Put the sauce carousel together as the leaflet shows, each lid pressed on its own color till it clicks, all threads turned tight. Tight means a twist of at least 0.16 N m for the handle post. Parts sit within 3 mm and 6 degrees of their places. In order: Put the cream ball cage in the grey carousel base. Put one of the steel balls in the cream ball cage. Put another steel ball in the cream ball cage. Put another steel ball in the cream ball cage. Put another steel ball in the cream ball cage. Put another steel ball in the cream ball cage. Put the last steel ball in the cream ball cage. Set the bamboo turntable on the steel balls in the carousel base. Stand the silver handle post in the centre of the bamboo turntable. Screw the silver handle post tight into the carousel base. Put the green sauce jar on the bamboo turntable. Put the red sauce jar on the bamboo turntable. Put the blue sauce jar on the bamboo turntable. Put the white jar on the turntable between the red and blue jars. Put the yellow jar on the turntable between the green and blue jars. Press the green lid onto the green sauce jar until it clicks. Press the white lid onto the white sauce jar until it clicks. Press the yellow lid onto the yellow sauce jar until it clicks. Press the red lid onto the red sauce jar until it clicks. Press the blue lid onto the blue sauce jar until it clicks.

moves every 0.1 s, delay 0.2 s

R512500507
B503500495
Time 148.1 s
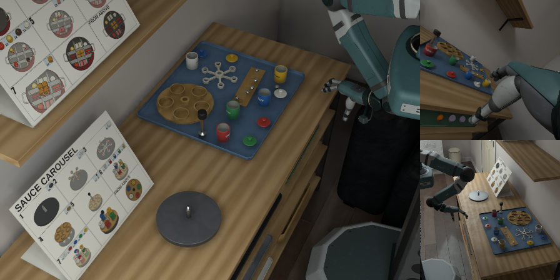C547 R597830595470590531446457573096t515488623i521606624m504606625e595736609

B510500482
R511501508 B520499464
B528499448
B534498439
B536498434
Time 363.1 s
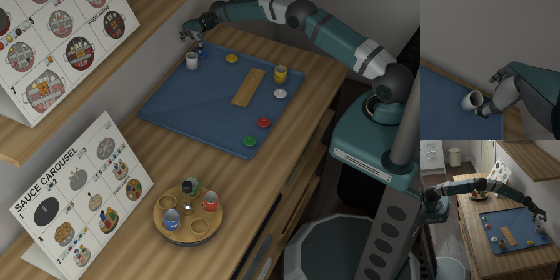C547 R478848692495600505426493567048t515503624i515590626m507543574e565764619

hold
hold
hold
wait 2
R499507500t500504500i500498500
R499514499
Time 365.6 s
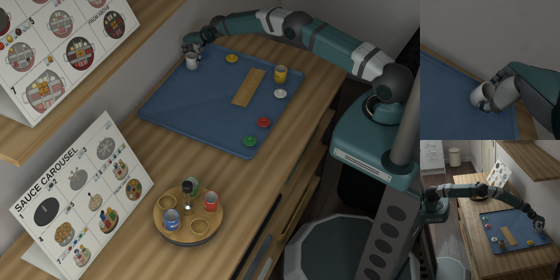C547 R477860693495600505426493567027t515517624i515574626m507543573e564772620

R505486490t500512498i501490498m500500497
R508480477500499500500m500500497
R511478463500497500500m500500497
R512476454500496500500
R513477450500495499500m500500497
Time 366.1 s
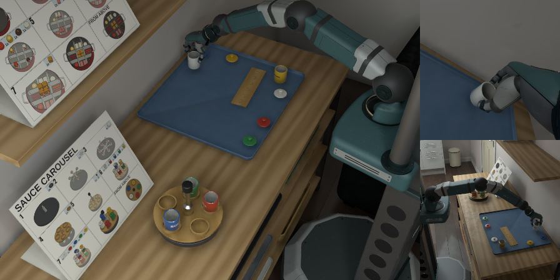C547 R481852683494600505425492565026t515518624i515575625m507543568e565755616

R513479448499495499500
R513480447499495499500
R513480447499494499500t501511499m500501498
R514481447500494499500
R514482446500494500500
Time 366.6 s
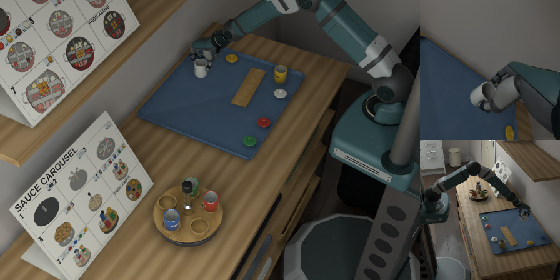C547 R488841656494600505419492558026t515518624i515575625m507544565e570731603

R514483446499493500500
R513484446499493499500
R513484446499492499500
R512485445499492499500
R511485444499491500500
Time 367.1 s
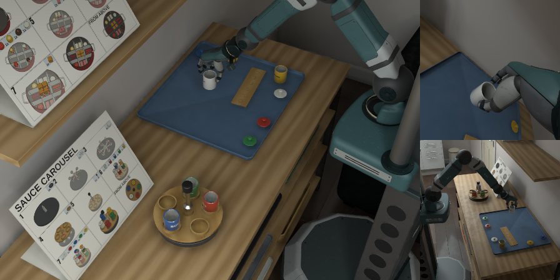C547 R496832628493600504412492547027t515518625i515574625m507544564e578715589

R509486443500490500500
R507486443500490499500
R505487443499489499500
R503488442499489500500
R501488441499488500500
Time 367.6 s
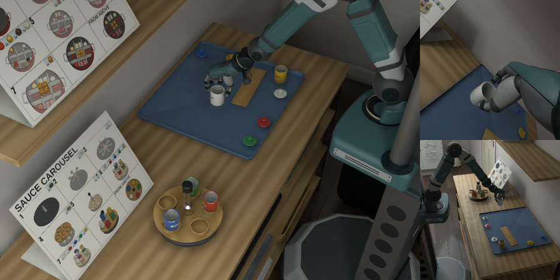C547 R502825600493600503405493531027t515518625i515574625m507544564e586706576

R499489441500487500500
R497490441500487499500
R494491440499487499500
R492492440499487500500
R491493440499487500500
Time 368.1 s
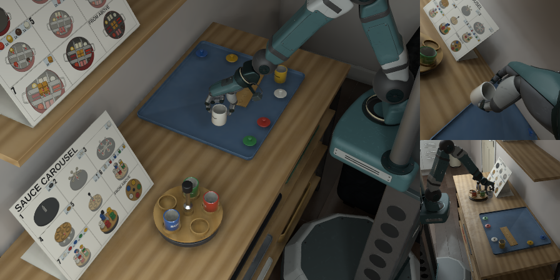C547 R502820570493600501401493508027t515518625i515574625m507544564e592702566

R490495439499487500500
R489497439499487500500
R488498440500488500500
R489501440500488500500
R489504439499488500500
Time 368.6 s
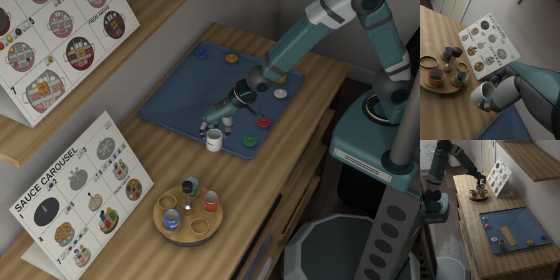C547 R497817540493600499401493485027t515518625i515574625m507544564e589704557

R490507440499489500500
R490511441499490500500
R491516443499490501500
R491524447500491501500
R491532452500492500500t502511498m500501499
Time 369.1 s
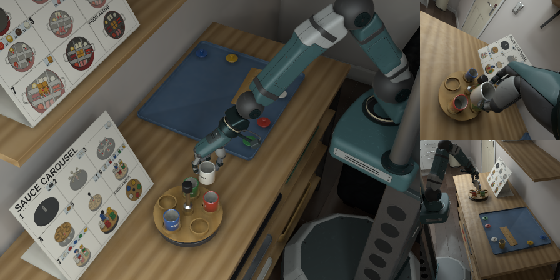C547 R492822511494600498406493466027t515518625i515574625m507544564e580710546

R491538463499495500500
R492540474499497501500
R494534485499498501500
R497525493
R499513498
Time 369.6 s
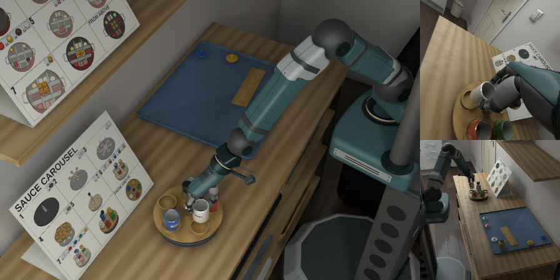C547 R487841494494600497409493458027t516518624i515574625m507545563e568724536

hold
hold
hold
R500501500
R500503500500500499500
R500505501500501498500
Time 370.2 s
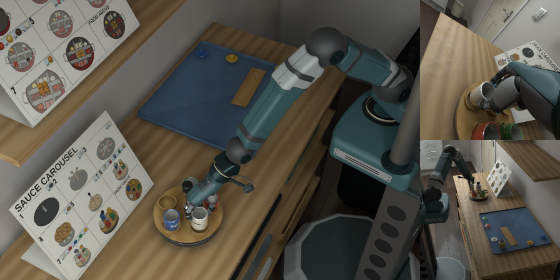C547 R487844493493600497410493458027t516518624i515574625m507545563e566726535

R500506501500501498500
R500505501
R501505500
R501505500
R500506500
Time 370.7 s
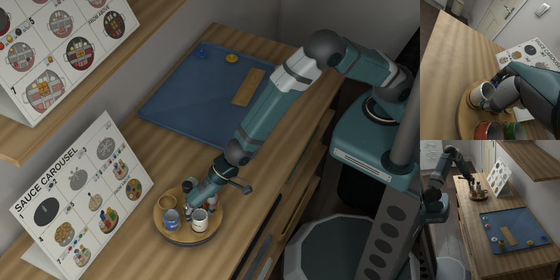C547 R487847494496600497409495459027t516518624i515574625m507545563e565728534

R500506500
R500505500
R500503500
hold
hold
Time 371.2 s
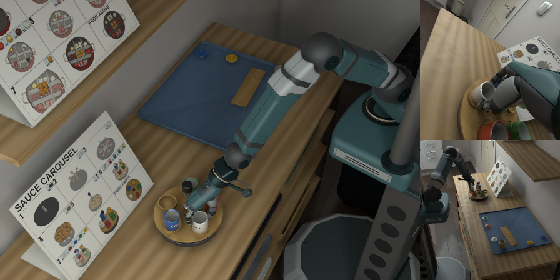C547 R487850494496600497409495459027t516518624i515574625m507545563e564730533

hold
Rt500511498
Rt500507499i501494499
Rt500501500i500499500
R500499500t500498500i500502500
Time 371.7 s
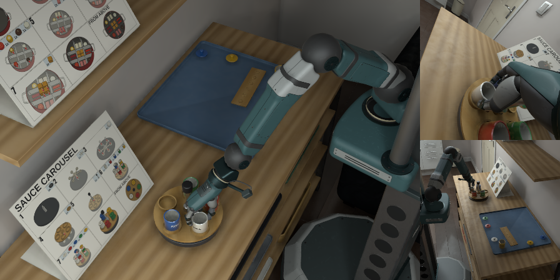C547 R487850494496600497409495459027t516518624i515575625m507545563e564730533

Rt500496500i500503500
R500496501t500492500i500508500m500499502
R500488501t500487500i500514500m500499505
R501477502i500511500m500500506
R502464505500501500500t500494500m500500506
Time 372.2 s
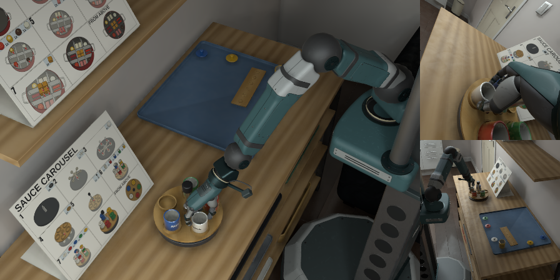C547 R487849494496600497409495459037t515512624i515581625m507545564e565729534

R504456511500502499500m500500506
R507452519500503499500m500499505
R510454527500505499500
R513458533499506499500
R516463538499507499500
